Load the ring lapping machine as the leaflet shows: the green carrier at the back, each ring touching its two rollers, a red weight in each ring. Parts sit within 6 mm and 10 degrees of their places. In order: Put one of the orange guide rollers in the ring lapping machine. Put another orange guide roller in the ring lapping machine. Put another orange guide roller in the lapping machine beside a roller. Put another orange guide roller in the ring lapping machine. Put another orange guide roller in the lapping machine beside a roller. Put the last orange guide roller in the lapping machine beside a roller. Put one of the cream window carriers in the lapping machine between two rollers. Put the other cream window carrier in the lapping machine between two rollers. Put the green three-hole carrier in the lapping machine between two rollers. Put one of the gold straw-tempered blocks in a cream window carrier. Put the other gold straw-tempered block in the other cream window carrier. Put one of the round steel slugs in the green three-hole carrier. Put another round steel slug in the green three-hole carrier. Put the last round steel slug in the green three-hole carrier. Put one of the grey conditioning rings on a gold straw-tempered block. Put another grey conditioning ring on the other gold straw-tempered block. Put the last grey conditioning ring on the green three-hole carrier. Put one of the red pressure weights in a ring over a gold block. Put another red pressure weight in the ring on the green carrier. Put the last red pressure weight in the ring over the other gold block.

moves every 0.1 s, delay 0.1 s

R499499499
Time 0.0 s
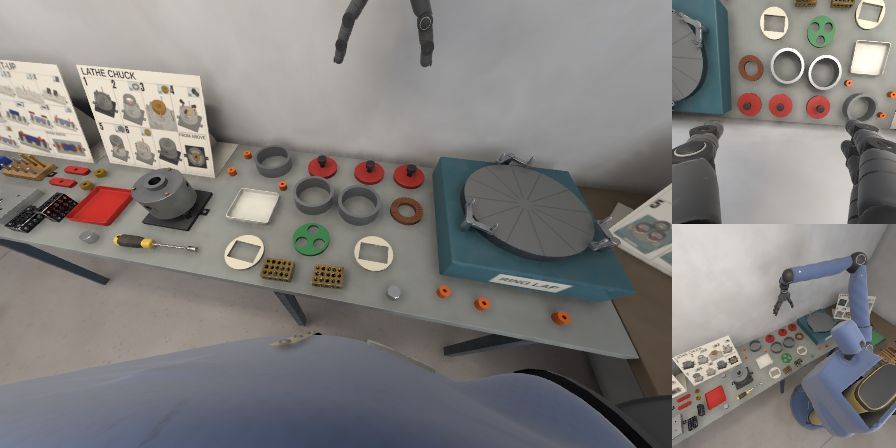C555 R528542392500600499402500518152t500408677i515590678m485590678e605441311 E510556

E490496
E466485
E438473
E422465
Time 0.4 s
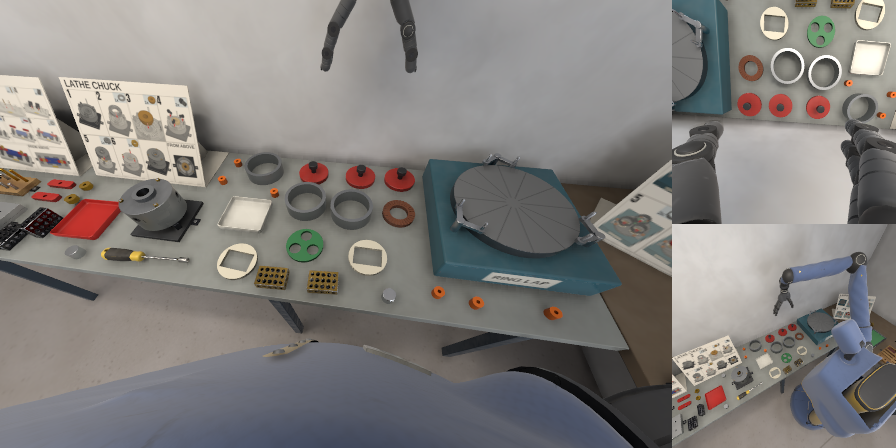C553 R516543393500600499401500510152t500408677i515590678m485590678e599441318 E505554

E426467
E450478
hold
hold
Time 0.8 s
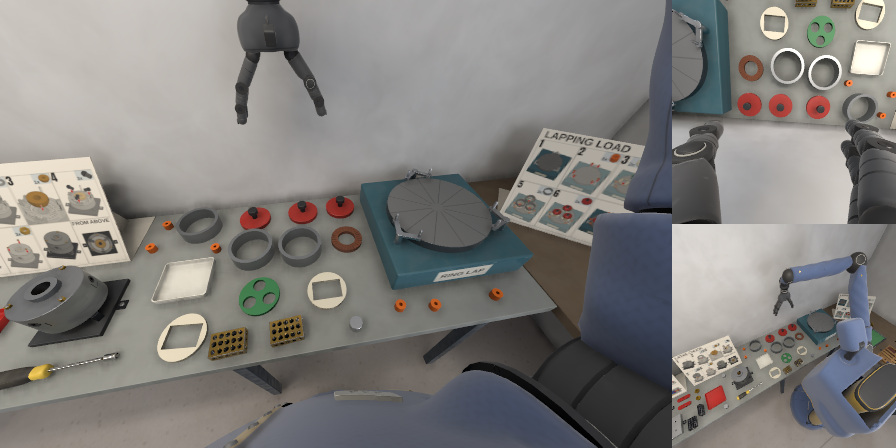C546 R470545388500600499402500481152t500408677i515590678m485590678e571444340 E489546

hold
hold
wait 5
Re500499504
hold
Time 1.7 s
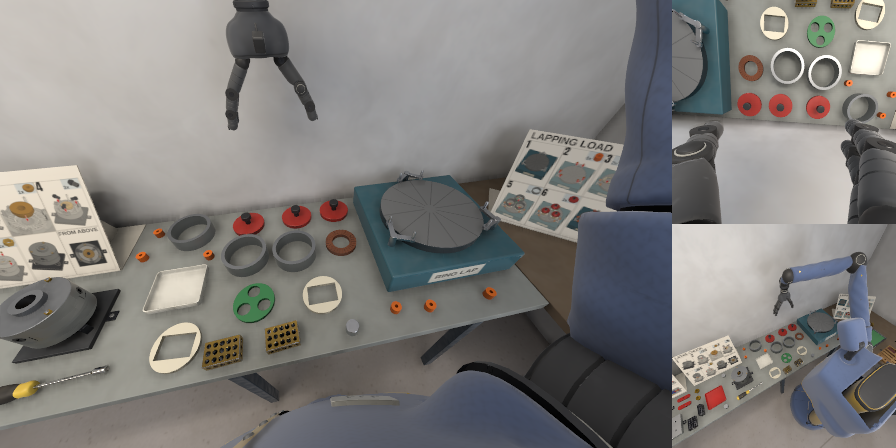C546 R467545387500600499402500480152t500408677i515590678m485590678e568444341 E488546

Re500497506
R499500498e500496507
Re501495508
Re501496508
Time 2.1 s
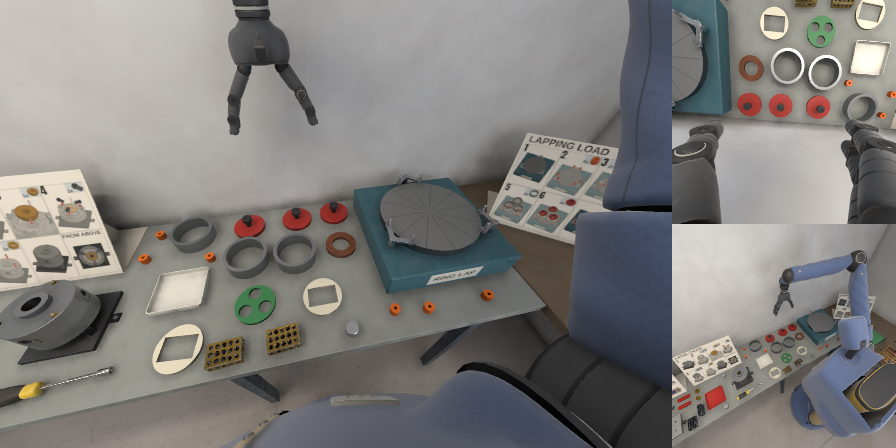C546 R467549387500600499402500480152t500408677i515590678m485590678e569445343 E488546

R499499499e501495508
Re500494508
Re500493509
Re501493510
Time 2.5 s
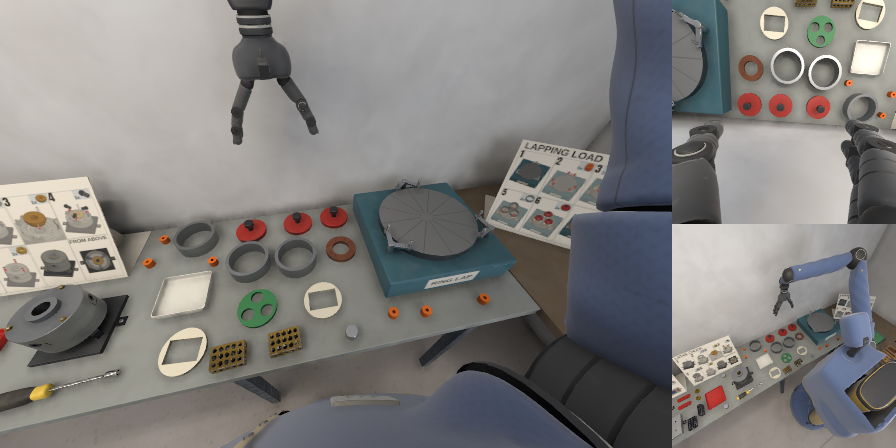C546 R467555387500600499402500480152t500408677i515590678m485590678e569448345 E488546

Re501492510
Re500492510
Re500492511
Re500492511
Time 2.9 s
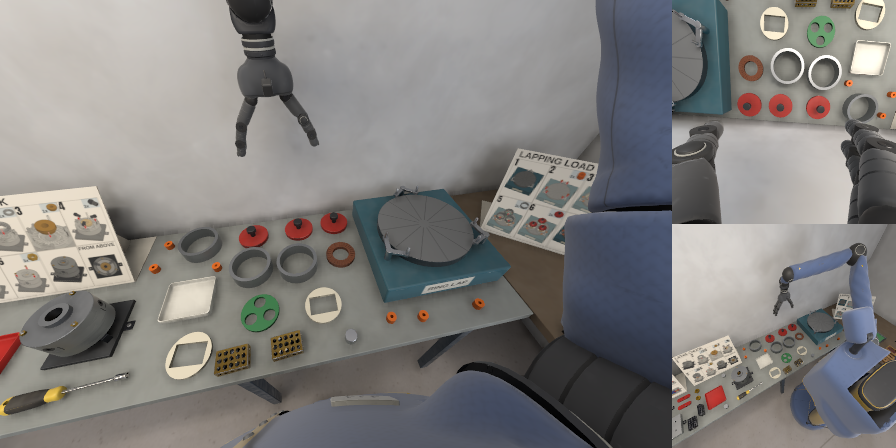C546 R467563387500600499402500480152t500408677i515590678m485590678e569452349 E488546

Re500492511
Re500492510
R499499499e500492510
Re499492510
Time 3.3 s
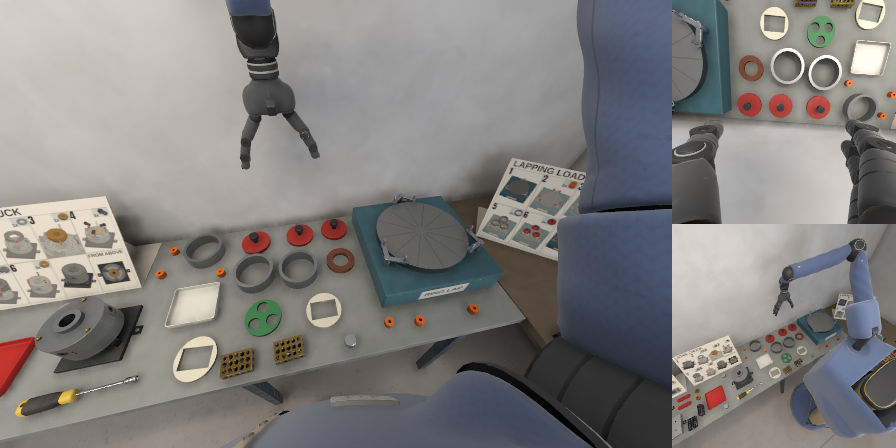C546 R467572386500600499402500480152t500408677i515590678m485590678e569456353 E488546

Re499492510
Re499492510
Re499492510
Re499492510
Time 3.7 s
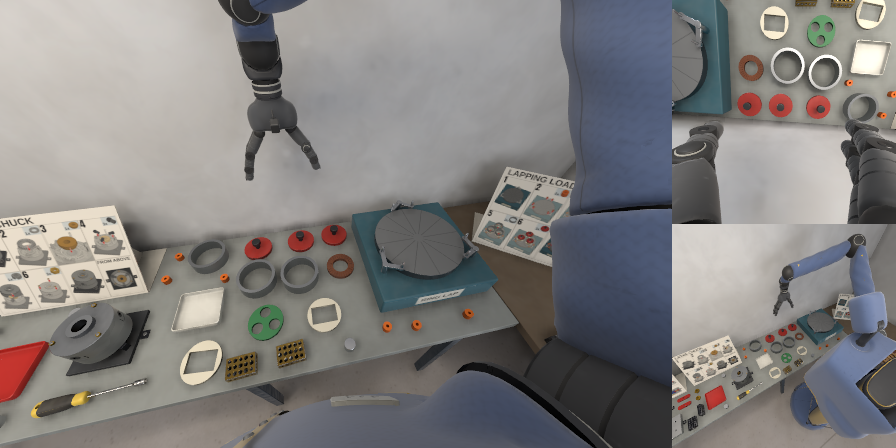C546 R467581387500600499402500480152t500408677i515590678m485590678e568461356 E488546

Re499492510
Re499492510
Re498492509
Re498492509
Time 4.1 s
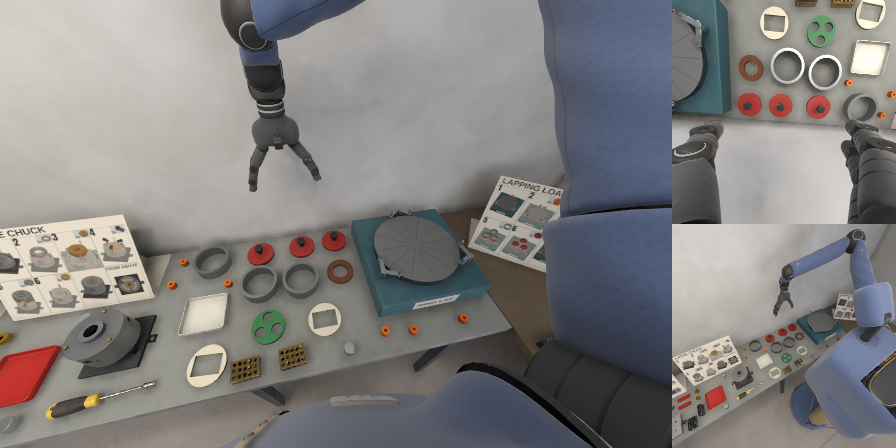C546 R467590387500600499402500480152t500408677i515590678m485590678e567465360 E488546

R499498499e498493509
Re498493509
Re498493509
Re498492509
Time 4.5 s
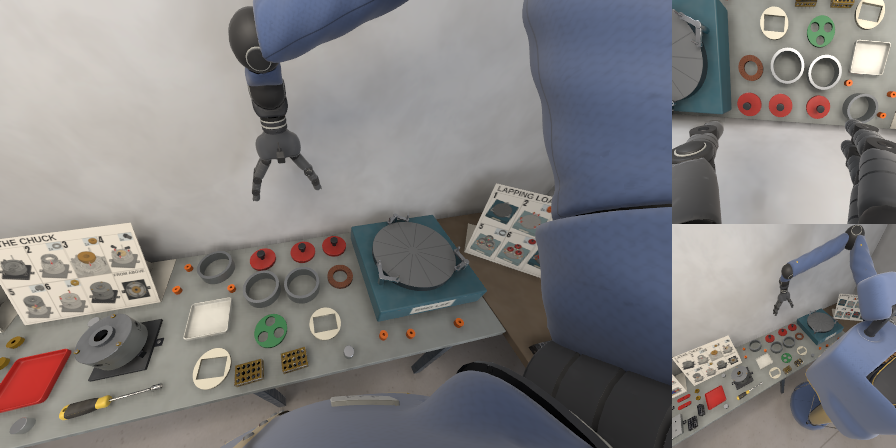C546 R467599387500600499402500480152t500408677i515590678m485590678e566470363 E488546

Re497492508
Re498494507
Re499496506
Re499497505
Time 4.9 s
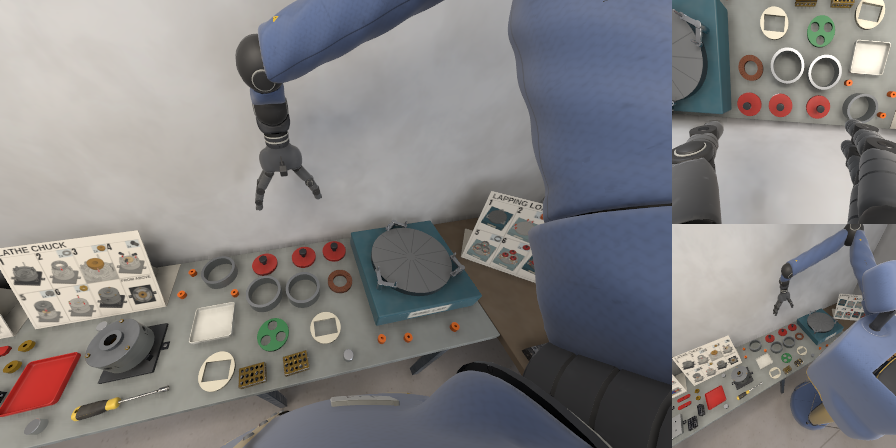C546 R467608386500600499402500480152t500408677i515590678m485590678e565475366 E488546

Re499497505
R499498498e499498504
R499498498e499499504
Re500500503
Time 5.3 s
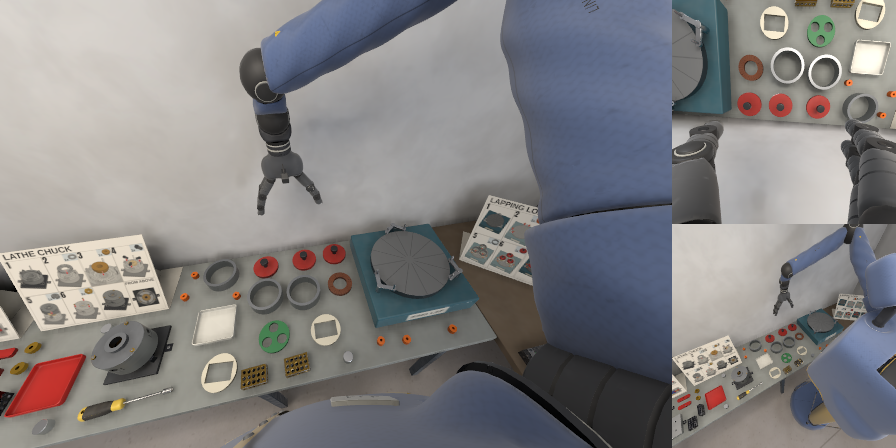C546 R467613386500600499402500480152t500408677i515590678m485590678e564477368 E488546

hold
Re500501502
hold
hold
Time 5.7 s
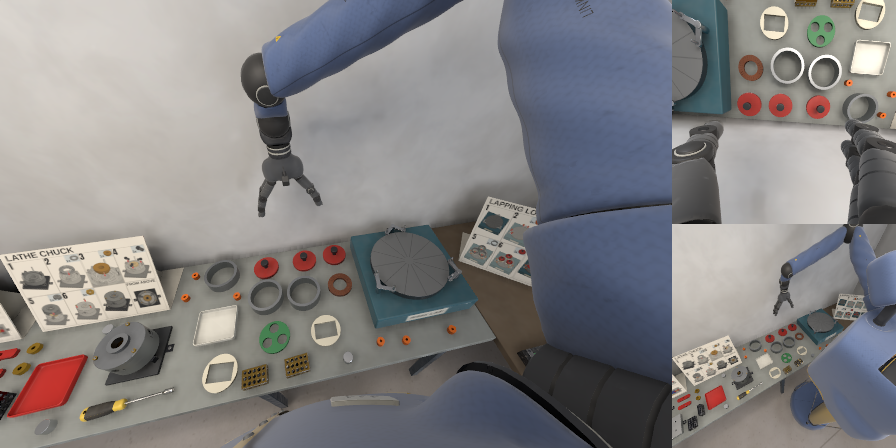C546 R467614386500600499402500480152t500408677i515590678m485590678e564478368 E488546

hold
hold
hold
B496505500
B490513499
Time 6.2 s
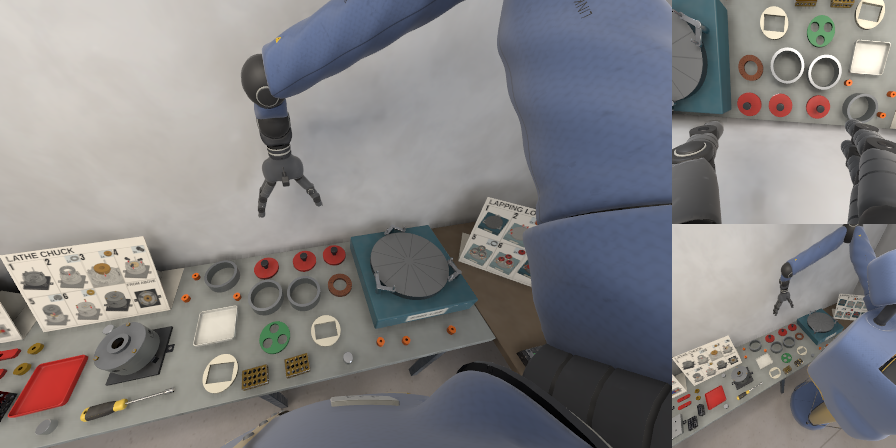C546 R467615386500600499402500480152t500408677i515590678m485590678e564479368 E488546

B483522499
B477530499
B471537499
B467543498
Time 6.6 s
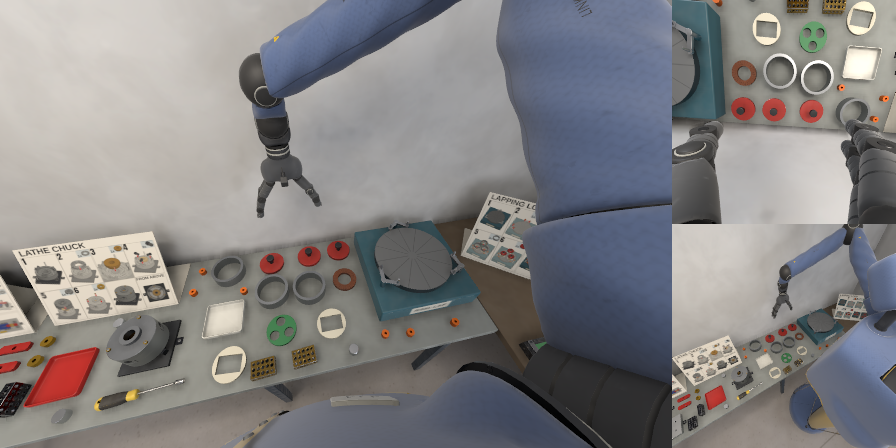C546 R466614385500600499402500480152t500408677i515590678m485590678e562478367 E488546

B463548498
B461550498
B461551498
B461551498
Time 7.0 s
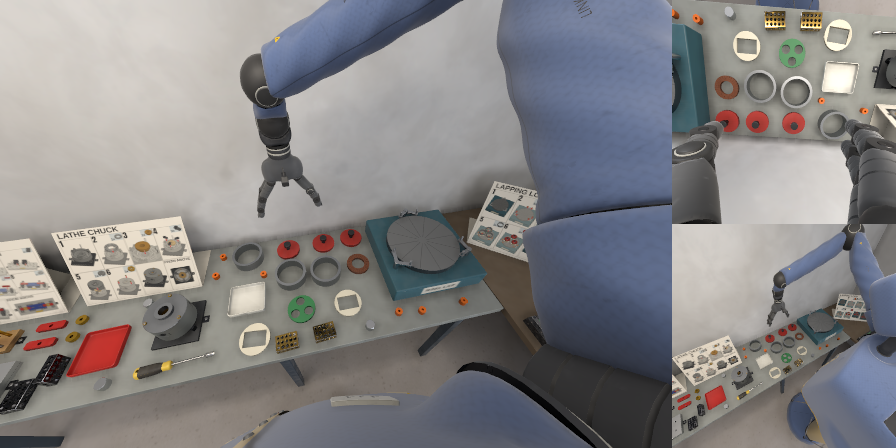C546 R467614386500600499402500480152t500408677i515590678m485590678e563478368 E488546

B463548498
B466543499
B471538499
B476531499
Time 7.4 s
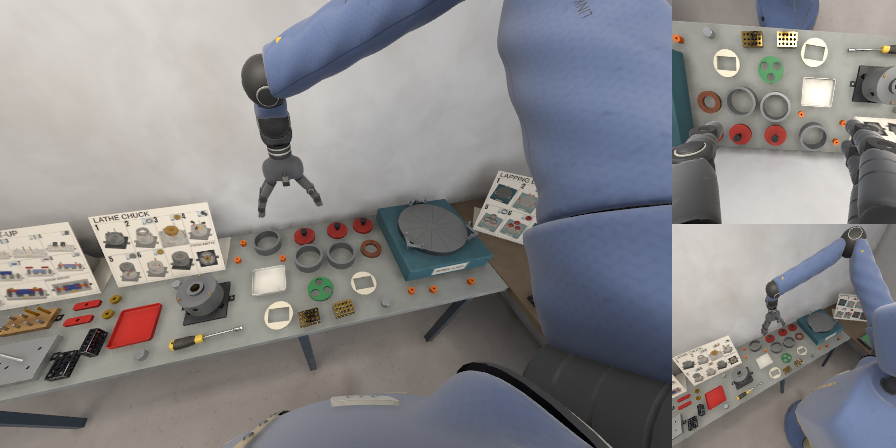C546 R468614387500600499402500480152t500408677i515590678m485590678e564479369 E488546

B482522499
B489513499
hold
hold
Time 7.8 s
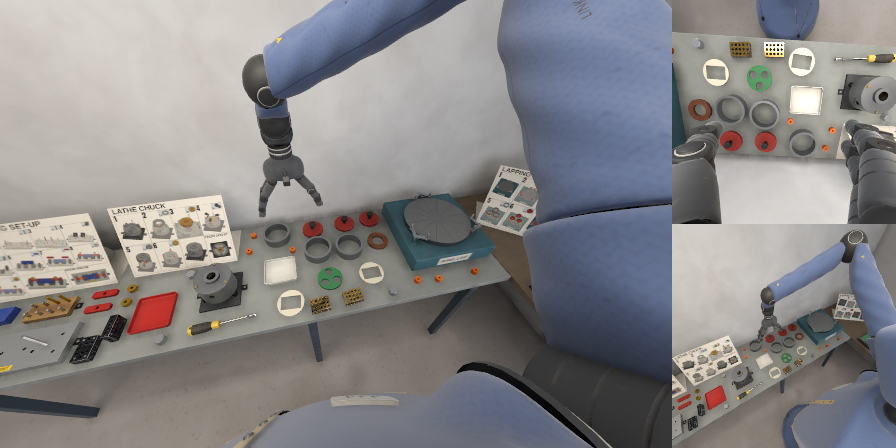C546 R468615387500600499402500480152t500408677i515590678m485590678e565479370 E488546

R500505501500502500500t500501500i500499500m500499500
R497510501500504500500t500510500i500490500m500490500
R494514501500506500500t500512500i500488500m500488500
R493518503501507500500t500511499i500489499m500489499
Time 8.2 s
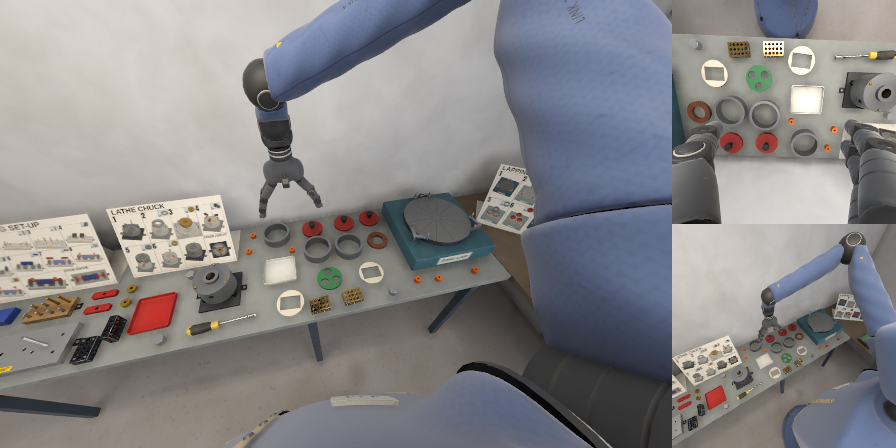C546 R467617387500600499402500483152t500411677i515587679m485587679e562481369 E488546

R494523505501508500500t500508499i500490499m500490499
R495526507500509500500t500507500i500489500m500489500e491521510
R495527508500510500500t500506500i500488500m500488500e491521510
R494527508501510500500t500506500i500488500m500488500e491523510
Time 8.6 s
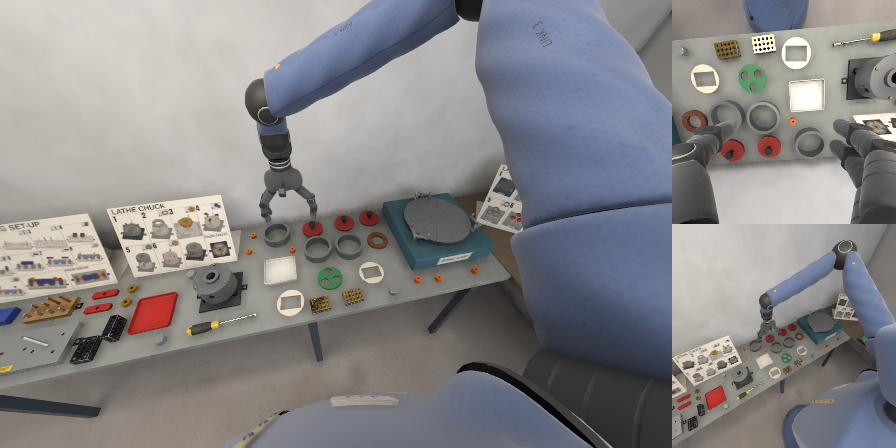C546 R465627390500600499400500495125t500424677i515572678m485572678e559489374 E488546

R494527507501510500500t500507500i500488500m500488500e492525510
R494527506501510500500t500508500i500488500m500488500e493526510
R494527508501510501500t500508500i500488500m500488500e493525509
R494528508501510501500t500509500i500488500m500488500
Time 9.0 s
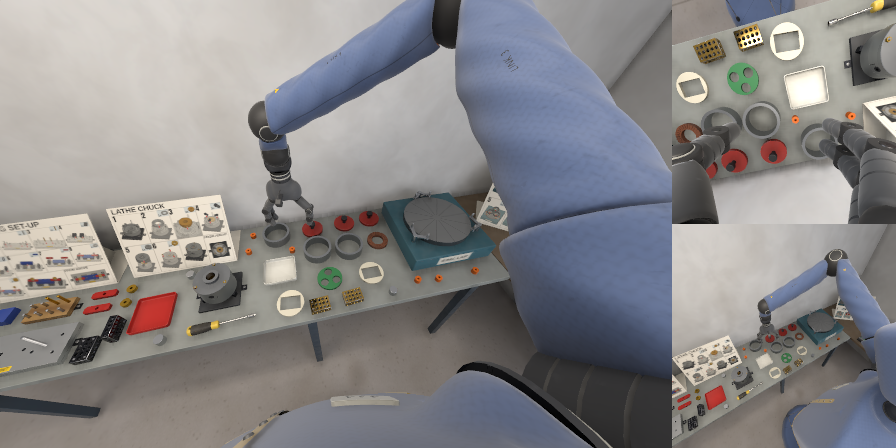C546 R462640394501600499401501511103t500432677i515558678m485558678e555498377 E488546

R494527507501510500500t500509500i500488500m500488500
R494527507500510500500t500510500i500488500m500488500
R494527508500510501500t500510500i500488500m500488500
R494527507501510501500t500510500i500488500m500488500e492525506
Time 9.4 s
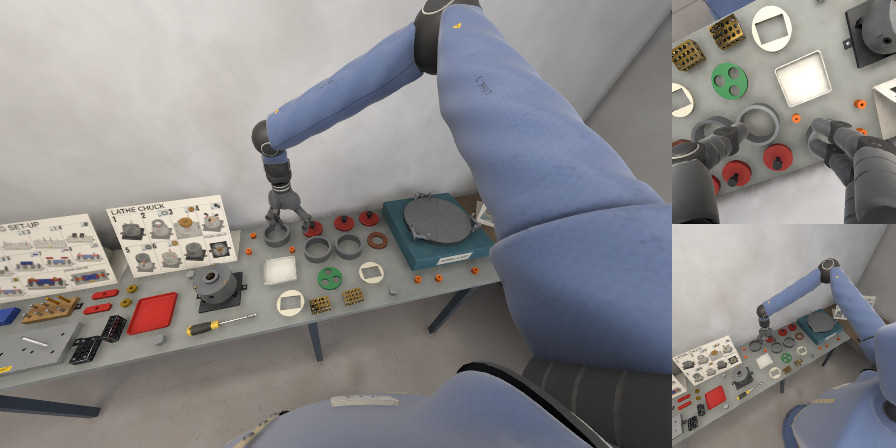C546 R460653398500600499403501526078t500443677i515543678m485543678e551509381 E488546

R494527507501510500500t500511500i500488500m500488500e490524505
R494527507501510500500t500512500i500494500m500494500e490527505
R494527507501510500500t500512500i500495500m500495500e491526504
R494527508501510500500t500512500i500496500m500496500
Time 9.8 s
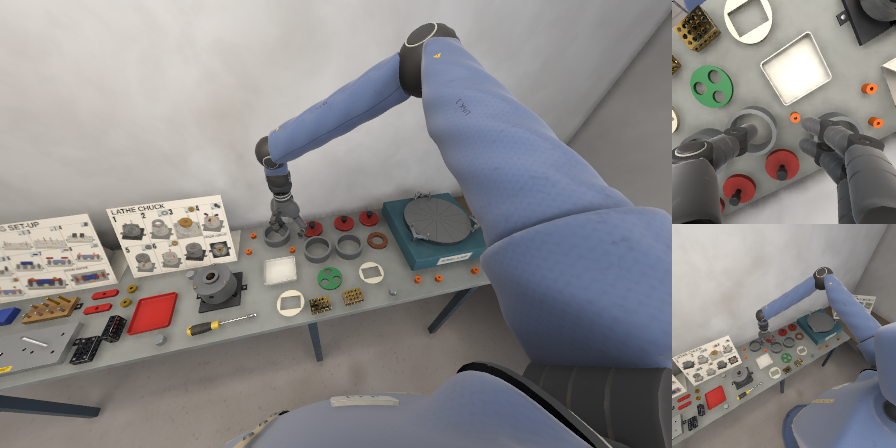C546 R458666402500600499409500541052t500456677i515530678m485530678e548520383 E488546

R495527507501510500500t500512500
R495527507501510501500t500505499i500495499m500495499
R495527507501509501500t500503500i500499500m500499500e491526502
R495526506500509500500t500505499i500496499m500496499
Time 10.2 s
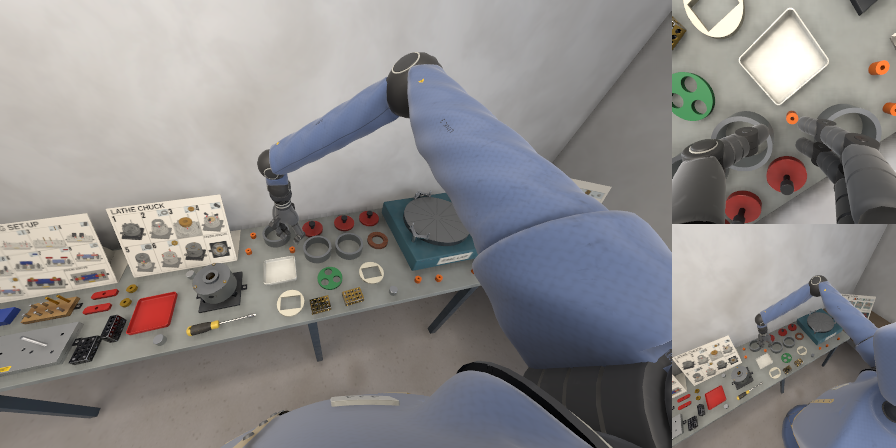C546 R456678406500600500416500555034t500470677i515526678m485526678e545531385 E488546

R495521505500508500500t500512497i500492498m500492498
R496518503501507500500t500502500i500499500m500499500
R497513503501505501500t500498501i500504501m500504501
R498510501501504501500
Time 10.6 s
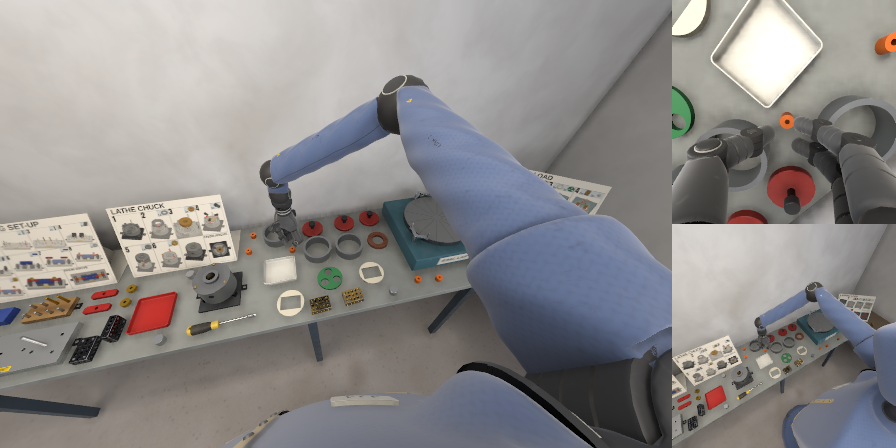C546 R454689408500600499424501564021t500477675i515521677m485521677e541540385 E488546

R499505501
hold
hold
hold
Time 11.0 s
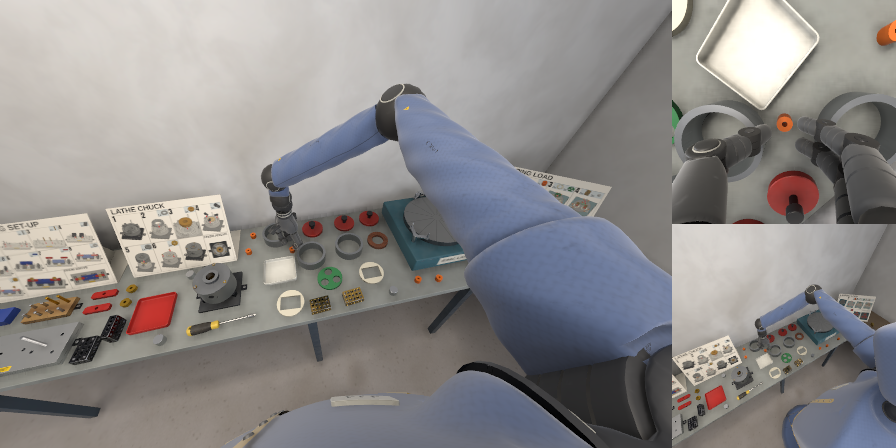C546 R454692409499600500426500567031t500473677i515527678m485527678e541543385 E488546

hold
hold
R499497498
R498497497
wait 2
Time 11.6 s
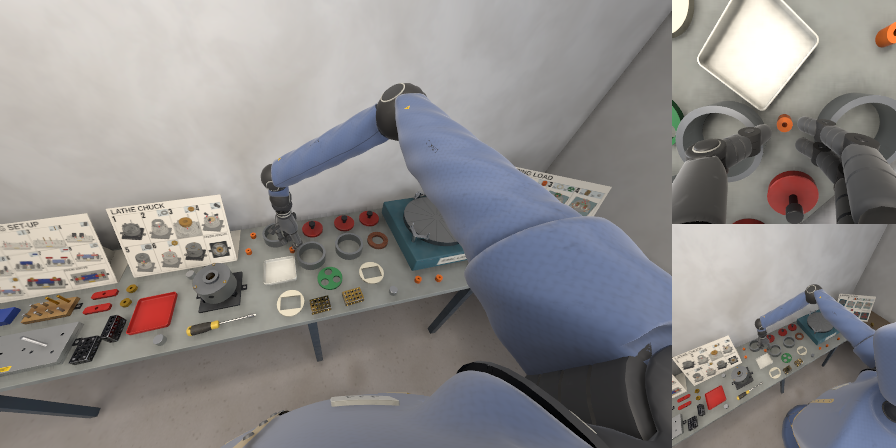C546 R453691409499600500426499567032t500472677i515527678m485527678e541543385 E488546

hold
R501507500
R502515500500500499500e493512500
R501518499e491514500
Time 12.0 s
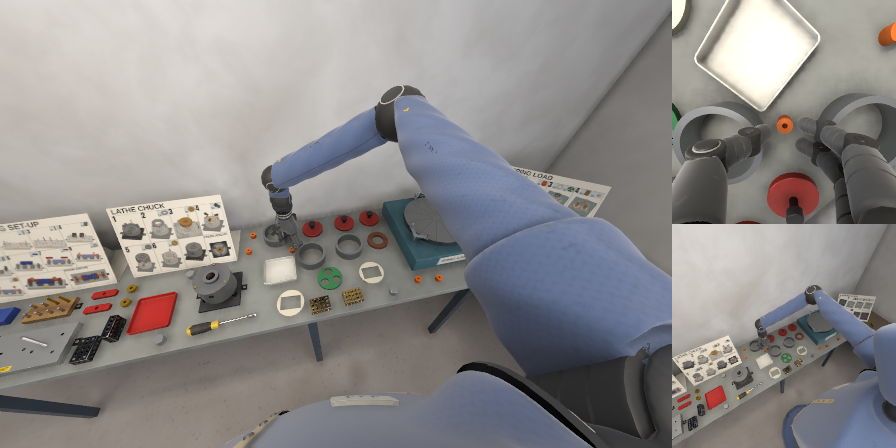C546 R454694409500600500426500567030t500474676i515527678m485527678e541544385 E488546

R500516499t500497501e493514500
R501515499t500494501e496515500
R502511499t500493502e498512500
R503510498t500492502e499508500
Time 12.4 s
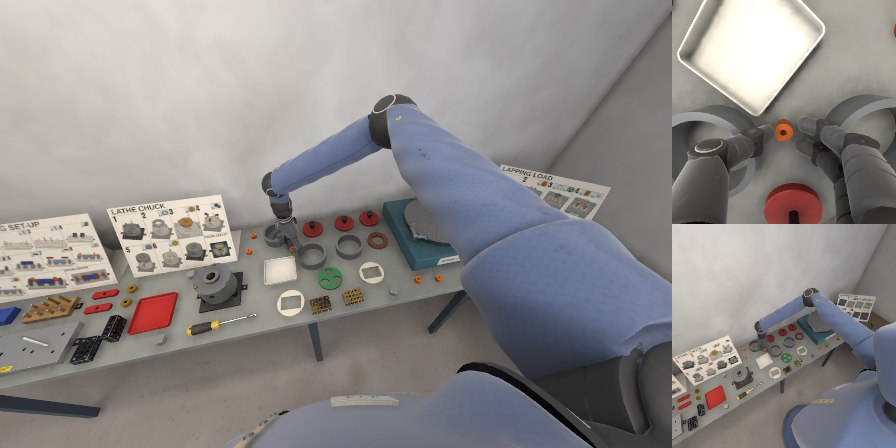C546 R453700410501600500426501567027t500477675i515527678m485527678e538548385 E488546

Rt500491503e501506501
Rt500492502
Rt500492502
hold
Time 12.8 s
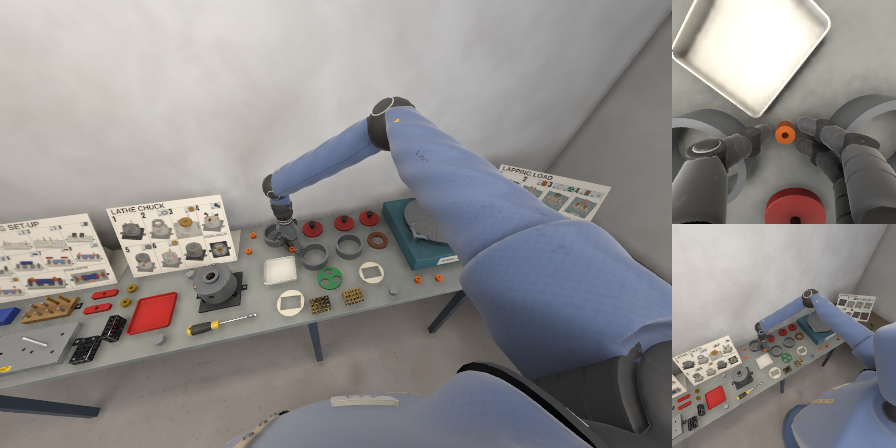C546 R454701409501600500426501567032t500472677i515527678m485526678e537550385 E488546

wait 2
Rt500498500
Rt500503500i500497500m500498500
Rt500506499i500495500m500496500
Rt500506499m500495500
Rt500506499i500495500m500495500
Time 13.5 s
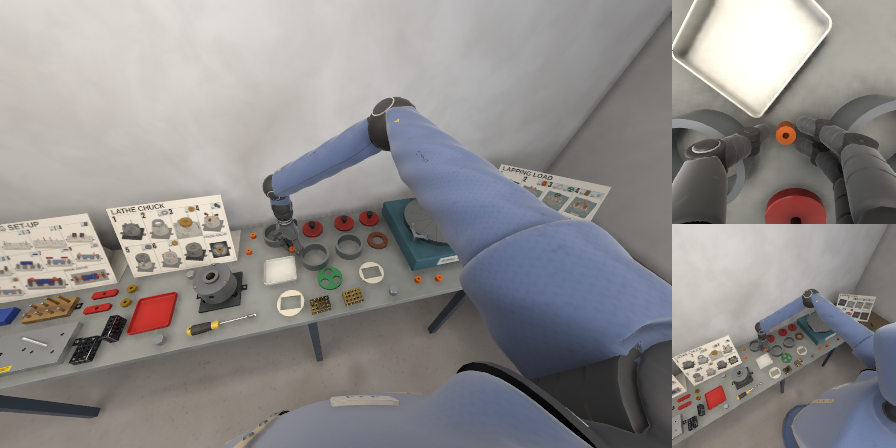C546 R454702409501600500426501567030t500472677i515525678m485525678e537550385 E488546

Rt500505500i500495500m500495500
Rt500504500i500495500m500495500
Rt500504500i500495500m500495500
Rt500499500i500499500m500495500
